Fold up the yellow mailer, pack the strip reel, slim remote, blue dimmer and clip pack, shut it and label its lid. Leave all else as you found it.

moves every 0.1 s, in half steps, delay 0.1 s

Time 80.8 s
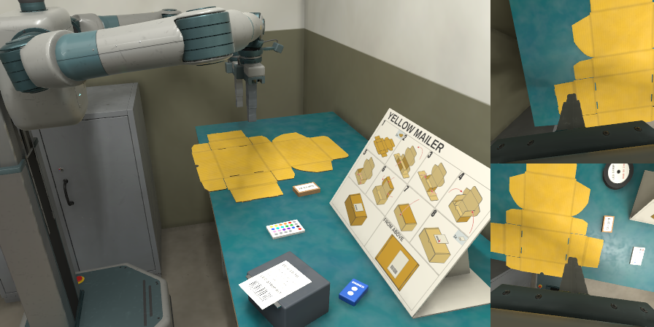C526 R504610540498600504524504403000e481535457 L495626625499600500524500403000e426552673

R566598554506500498500e517562571 L552614518
R565600552504500499500e517564577 L530616510
R560604550504500499500e510572576 L512588504e509548479
R553606544504500499500e505574569 L503546501e506526487
R536614531506500498500e502578555
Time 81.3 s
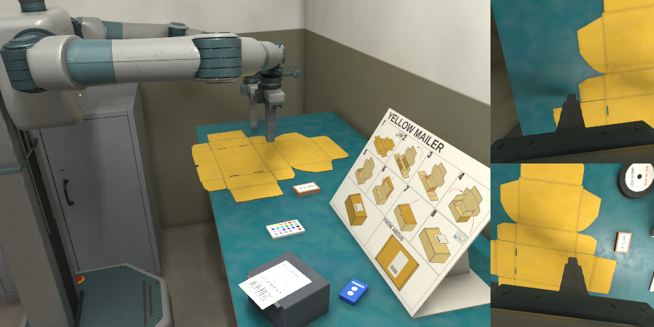C526 R518631551497600506524506403000e484548472 L504647628499600500524500403000e430562667

R519618516e498578539
R508594505
R503564501 L499498498
R502538499
R497528499
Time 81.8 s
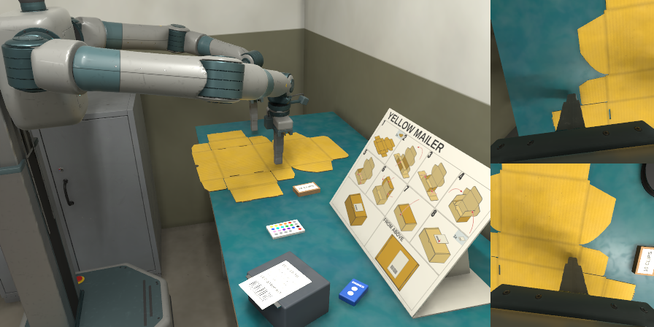C526 R522651554498600508524508403000e484559476 L504649628500600500524500403000e430563667

hold
R497508499
hold
hold
R497508499
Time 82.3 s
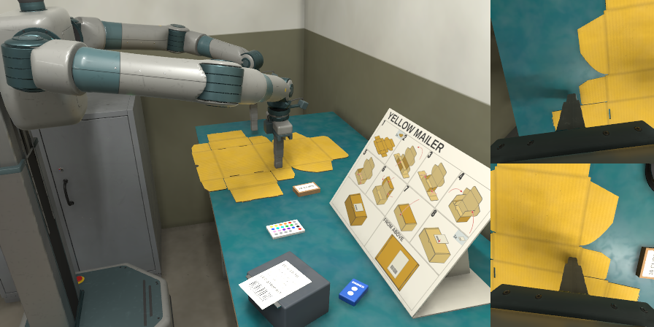C526 R522653554498600508524508403000e484560477 L504648628500600500524500403000e430563667

hold
hold
L500498500
hold
hold
L499498498
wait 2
R496510501 L499518498
R496512501 L500536496
L500540489
L502526484
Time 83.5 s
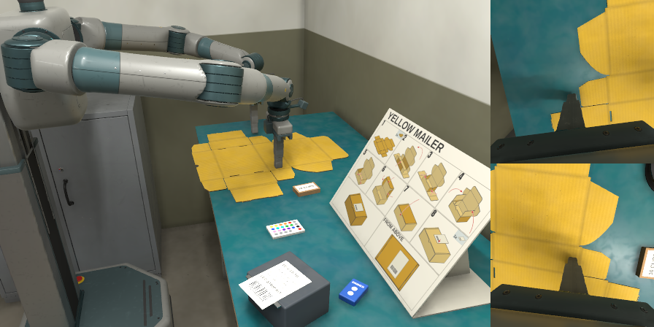C526 R522653554499600508524508403000e483560477 L504653627500600500524500403000e430566666

L505508481
L505500479
L504494481
L502488489
L501478487
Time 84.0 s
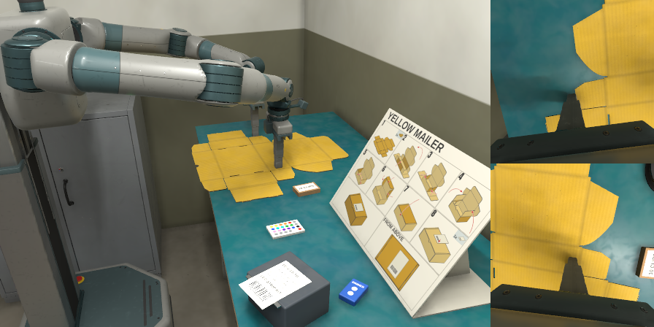C526 R522653554499600508524508403000e484560477 L505654625500600501524501403000e431566664

L503468486
L504460481
L505454474e513476491
L507452467e515474488
L509454462
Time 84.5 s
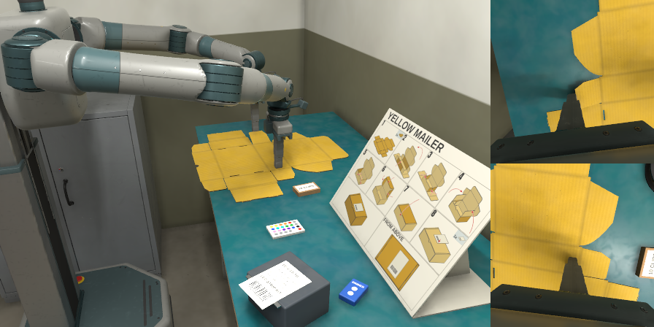C526 R522653554499600507524507403000e484560477 L505646623500600501524501403000e433562664

R495512504503500501500 L511464455496500500500
L511474446493500498500
L515490434489500498500
L520506417486502497500
L520516417486500497500
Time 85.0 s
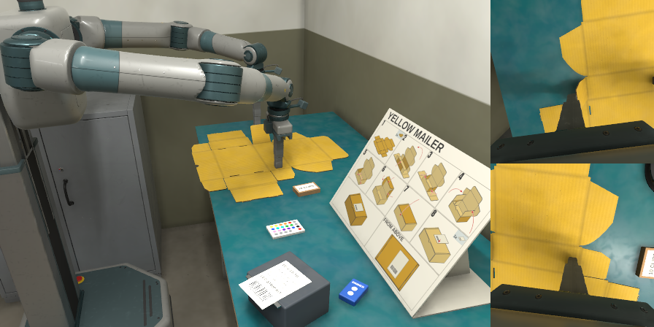C526 R522653554498600508524508403000e483560477 L508641613500600497524497403000e436561659

L518516420488500496500
R496512500 L516524430488500496500e519520465
L513532439488500496500e516526468
L510542453490500495500
L506544466492500497500
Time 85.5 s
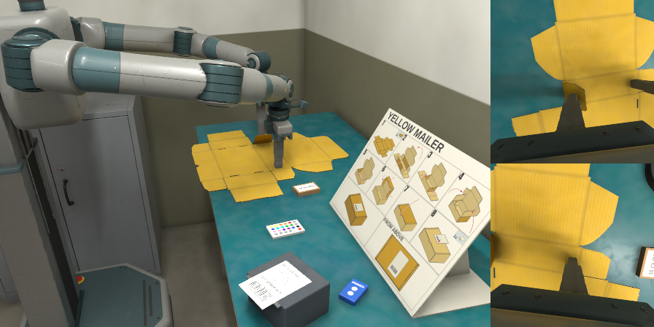C526 R522653554498600508524508403000e484560477 L511647599503599489524488404000e439566653

L505542479
R497506497 L502536489
R502480478498500501500 L500524496498500501500
R508454450496500500500
R519450411491500499500
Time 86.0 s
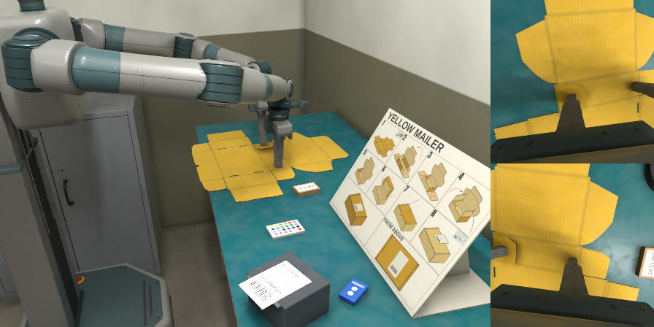C526 R522651551498600507524507403000e484559475 L512652596503599486523486404000e439569651

R528468384490500497500e497470432
R531502374489500498500e490488431
R528524384490500497500e490502442
R519534422e495514470
R508538460
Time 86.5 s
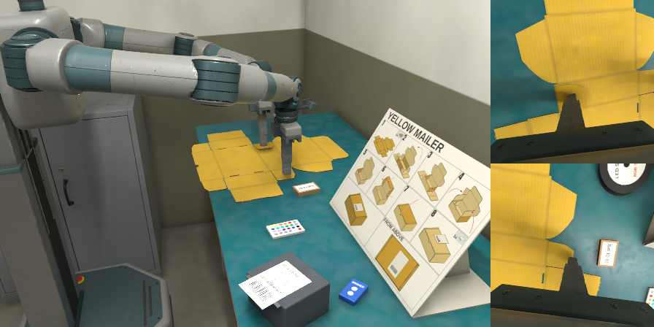C526 R528650528500600501524501403000e482556461 L512652596503599486523486404000e439569651

R500530496
R496520512
R493508522
R493500522
R493494522
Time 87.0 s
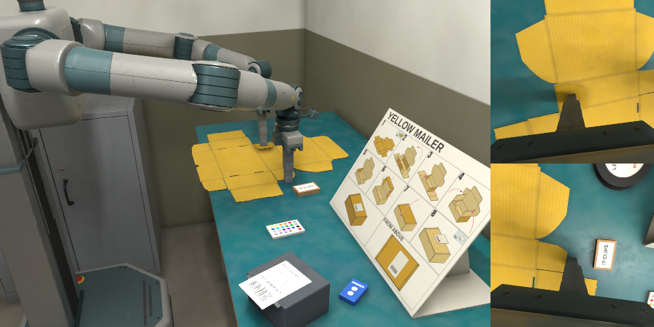C526 R527654529500600500524500403000e482558463 L512652596503599486523486404000e440569651

R496488512
R496478512
R495470515
R495460519503500501500
R494454524
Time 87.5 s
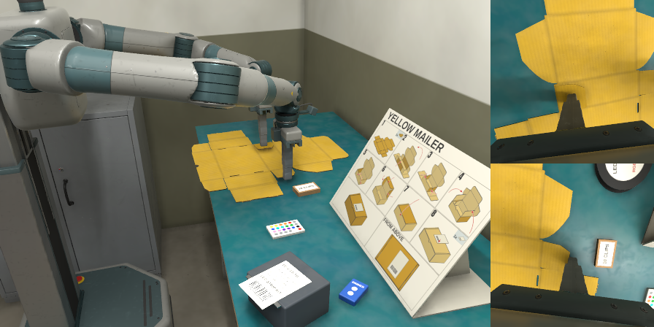C526 R527650530501600499524499403000e482556463 L512652596503599487523486404000e440569651

R493452531
R490456536
R489464543504500500500
R486476553507500502500
R484490569510500503500e503500535
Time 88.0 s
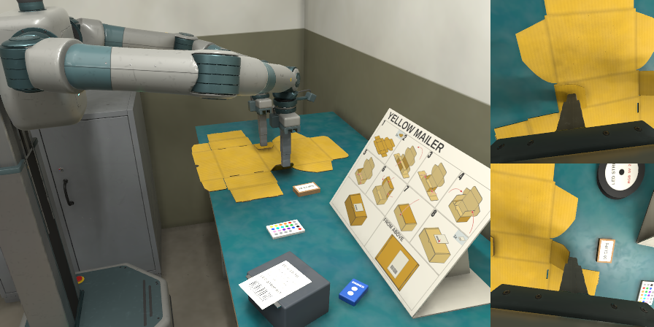C526 R526641535500600499524499403000e483551465 L512652596503599487523486404000e440570651

R479506583512500504500e504510544
R479516583512500504500
R479518579513500501500
R482524569513500501500 L498512501
R484534560513500501500
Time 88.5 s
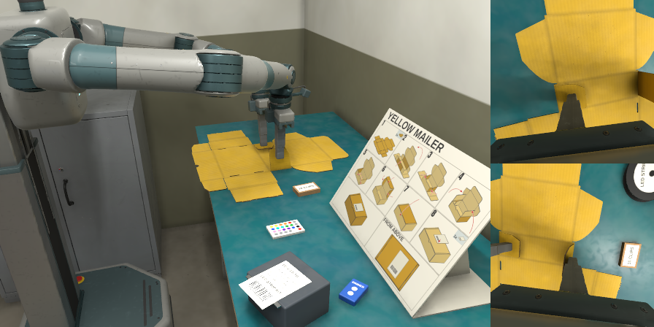C526 R522643552498600508524508403000e484555474 L512652596503599486523486404000e439570651

R488542546511500502500
R491544533510500503500
R493542522
R495536510
R497524503
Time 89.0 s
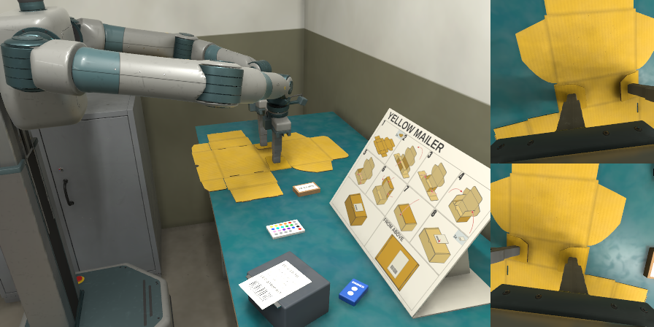C526 R520652559497599513523514404000e483562477 L512652596503599486523486404000e439569651

hold
hold
L501470487503500501500
L503426475507500502500
L497386460509500501500e525430482
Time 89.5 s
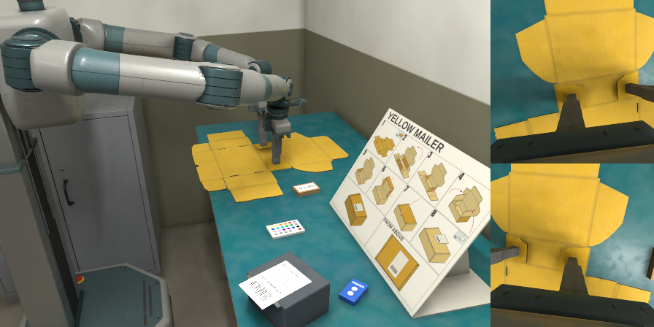C526 R520652559497599514523514404000e483562477 L512649595503599488523487404000e441568650

L483376455509500501540
L447412452510500503540
R498506501 L414458450510500503540
R496474501e503480503 L393508449510500505540
R491438499499498498500 L395542455508500505529
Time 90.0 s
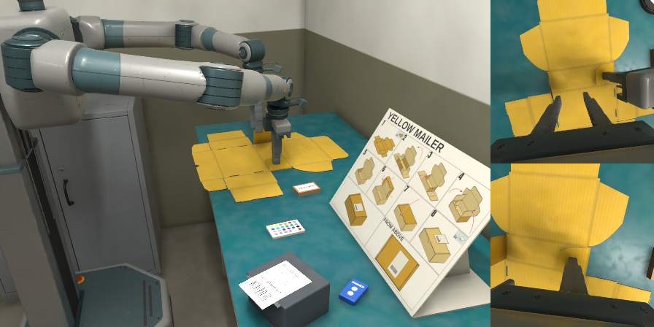C526 R520651559497599514523514404000e483561477 L501633585502600495524494403081e442558650

R478406483499482496500 L421580468508500505500e500538489
R461398461496464495500 L454602481508500503500
R443414443495442491500 L479598491
R430440430492426490500 L494578496
R419470424491418488500 L498554501
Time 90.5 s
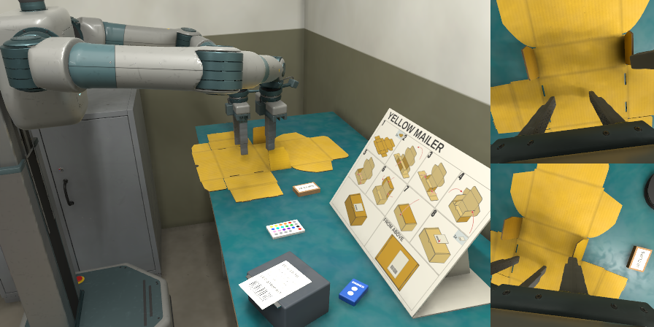C526 R513634551499599511549510413000e483549466 L491651580500600500524500403084e442566648

R411496425491414488500e488480430 L498538501
R402512435491414488500 L498524501
R394520449491412488536
R387522473490412491500
R385522491489414489500
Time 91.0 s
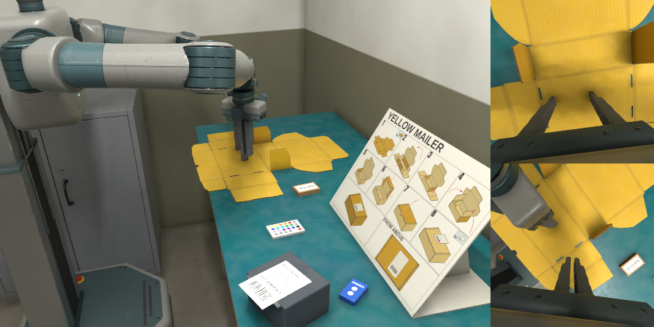C526 R493635539503600505591499458036e481546454 L491653580500600500524500403084e442569647

R382520505489414489500
R381520509491416488500e508496538
R380520512492424490500e510502543
R385524512493436494500e511508550
R405546509497458497500
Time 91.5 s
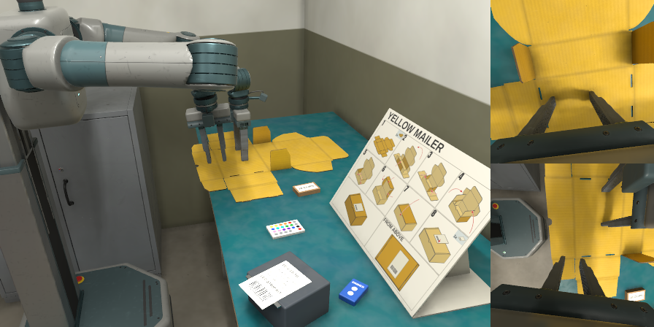C526 R468640541510599502598490514036e483547461 L491653580500600500524500403084e442568647

R431566505
R460558503
R481534501
R494510502500500500500
R498502501
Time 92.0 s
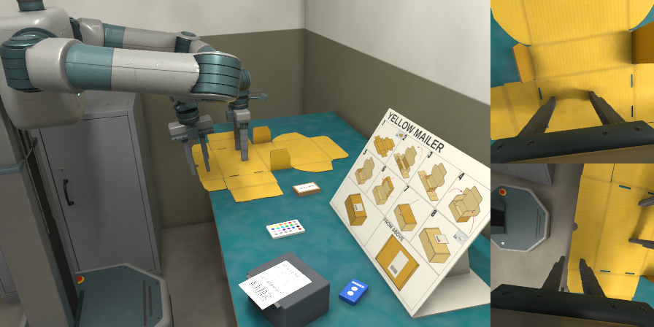C526 R459649541510599503597490524036e483555466 L491653580500600500524500403084e442568647

hold
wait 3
R503500501
hold
R503500501
hold
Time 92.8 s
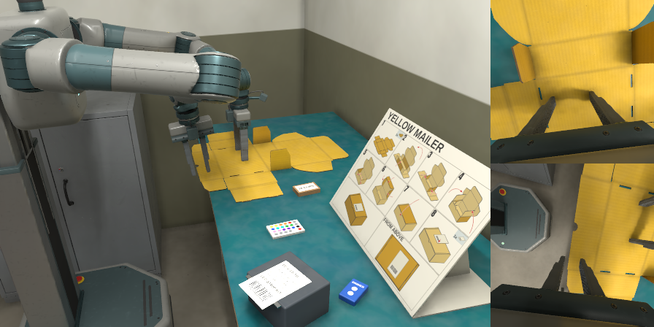C526 R459649542510599503597490524036e483555466 L491653580500600500524500403084e442568647

hold
R503516501
R505530502
R511532502
R517520504
R519508504
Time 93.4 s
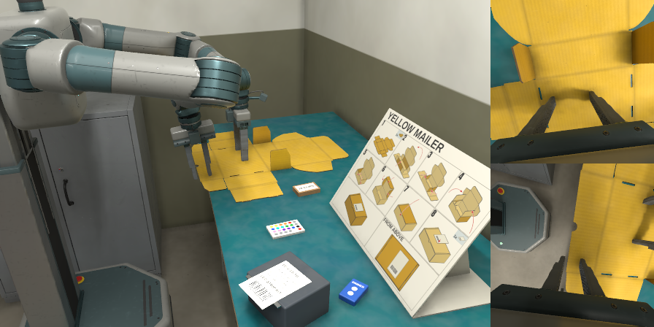C526 R461653542510599503597490524036e483557466 L491653580500600500524500403084e442568647

R519502504
R514494503
R514488503
R514476503
R514466503
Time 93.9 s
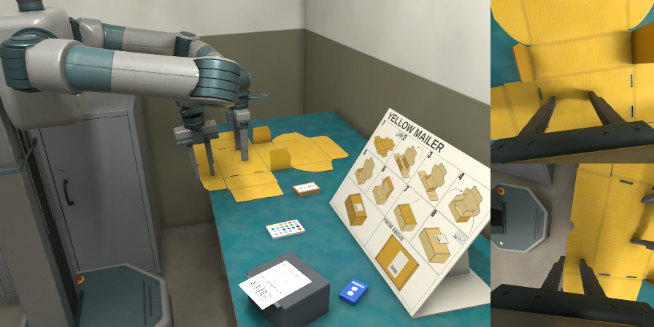C526 R462652542509600502597491524037e483556466 L492653580500600500524500403083e442568647

R517456506
R522452507
R527452509e502456499
R523456508e501464497
R480468497e501476502
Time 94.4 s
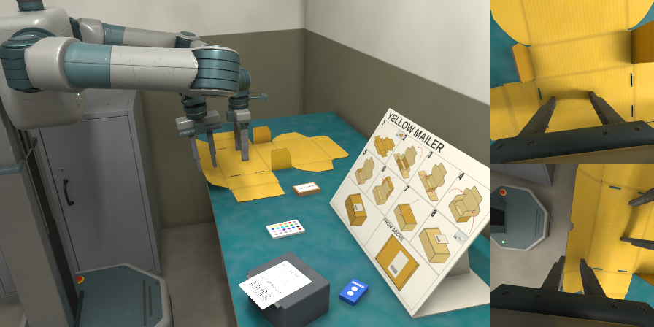C526 R465644543509600502597491524037e483549465 L492653580500600500524500403084e442568647

R430482486
R399502477499500509500
R401526476495500519500
R436556484495500519500
R469578493
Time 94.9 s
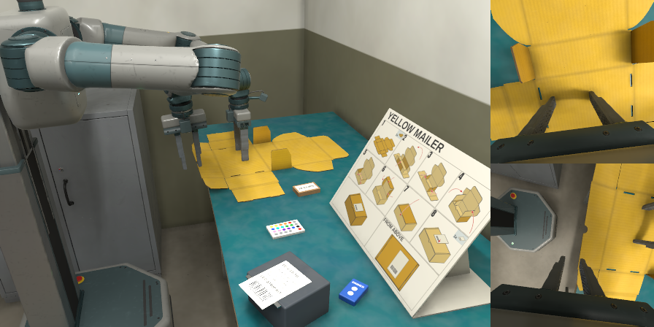C526 R450645539503600501597497524036e483553466 L492653580500600500524500403084e442568647

R503564501498500505500
R519534505
R524498506
R517478504
R514466503
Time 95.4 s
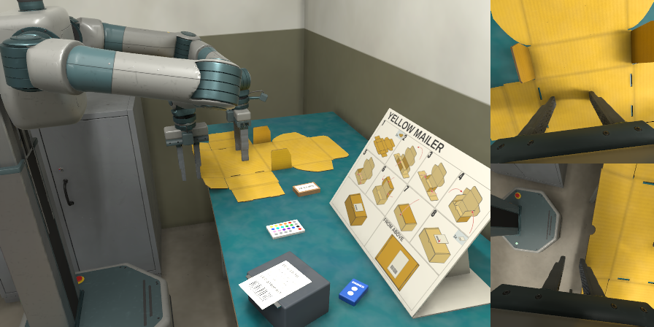C526 R452652540500600500597500524035e483557466 L492653580500600500524500403084e442568647

R517460504502502499500
R521458505504502500500
R528456506509502501500e498466467
R535458508513500501500e494470457
R545460511516500502500e492472452
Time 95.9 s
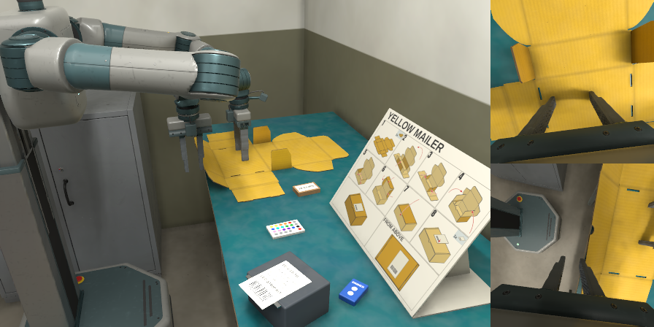C526 R455644541498600504597501524035e483552462 L492653580500600500524500403084e442568647

R556466513516500502500
R563476514514502503500
R573492517513502501500
R579508517513502501500
R577524517
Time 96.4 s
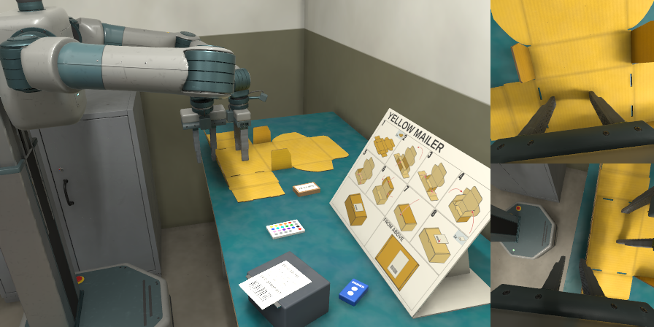C526 R467640544496599514597500524035e481550453 L492653580500600500524500403084e442568647

R570528516
R549524511502502499500
hold
hold
R504502499
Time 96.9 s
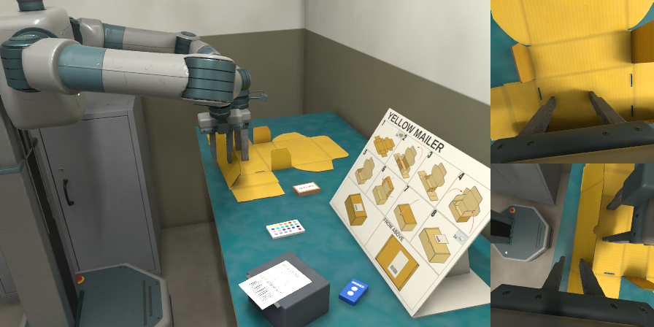C526 R476643546496598517597500524035e481552453 L492653580500600500524500403084e442568647

R504502499
hold
hold
R464490480497500499500e498488488
R428482459e492486473
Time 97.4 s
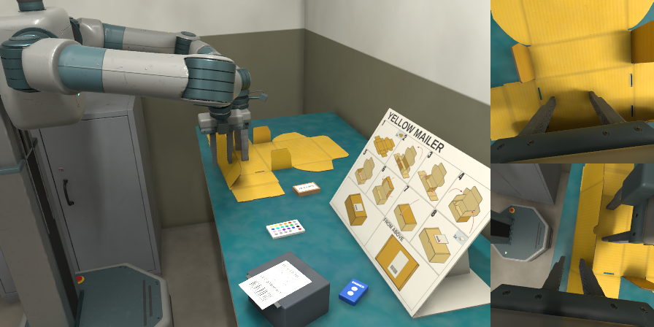C526 R476643546496598517597500524036e480552453 L492653580500600500524500403084e442568647

R404486430496500500500e484488448
R405500410496500500540e477498430
R424512388496500500540
R451518384496500500527
R497514415
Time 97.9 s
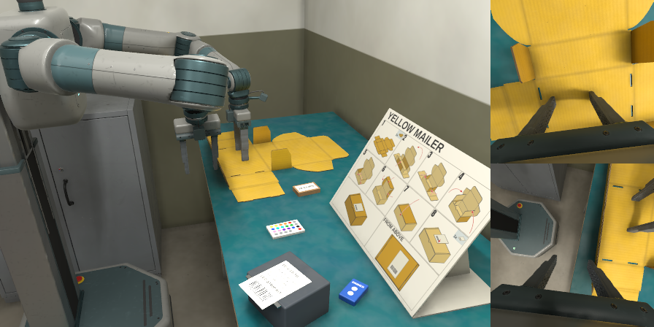C526 R459643527497599515597499524080e475551438 L492653580500600500524500403084e442568647

R537508462
R565502503
R574500521
R569500533
R558500544
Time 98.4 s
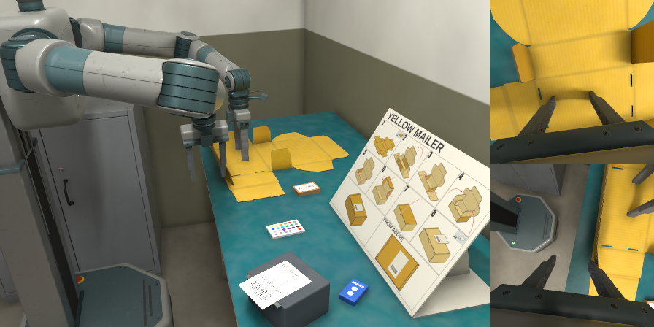C526 R470644524497599514597500524080e474551435 L492653580500600500524500403084e442568647

R542500559e527494565
R529500568e529494570
R510500576e528500579
R494500578
R475498574
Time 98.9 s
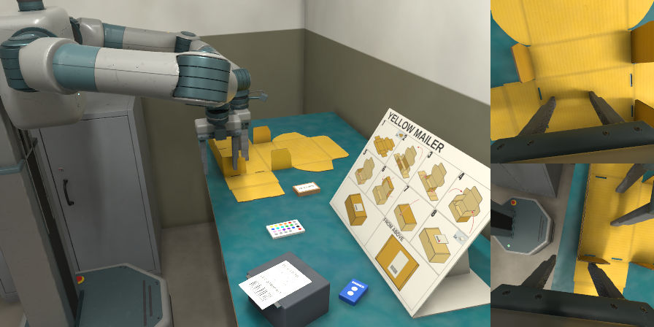C526 R475644537496599513597500524080e479550448 L492653580500600500524500403084e442568647

R461500565
R453500550
R458500536500500500490
R482500524
R507500519500500500460
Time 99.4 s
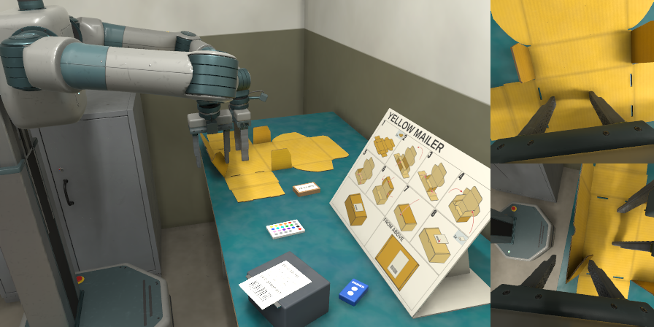C526 R468644548497599513597500524070e482552459 L492653580500600500524500403084e442568647

R527498515
R537498512500500500468
R539500511
R528504506
R511506502
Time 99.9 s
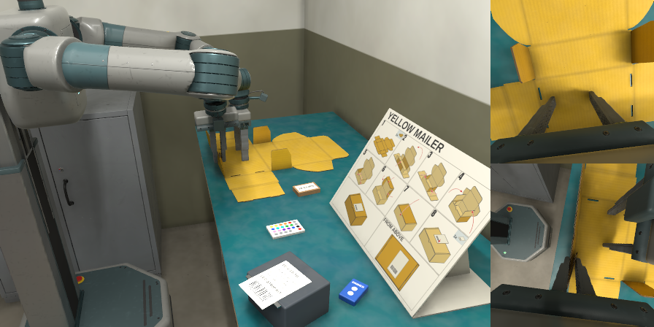C526 R475643550499599514597498523012e482551460 L492653580500600500524500403084e442568647

hold
hold
hold
R497502499499500503513
R497494499
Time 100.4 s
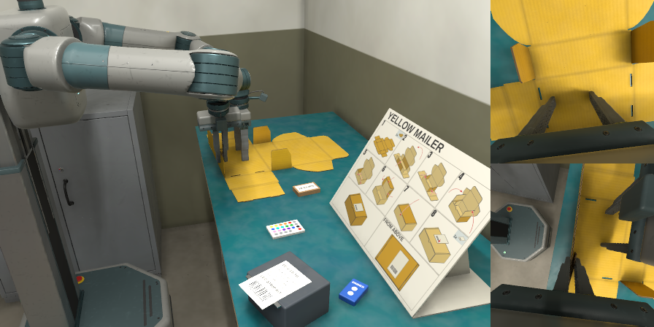C526 R476644550498599514597499523019e482552461 L492653580500600500524500403084e442568647

R502456499496500501500e503466507
R515416501496500500540e502438506 Le497518499
R547406499493500498540
R580426497493500498540
R612458491491500499540
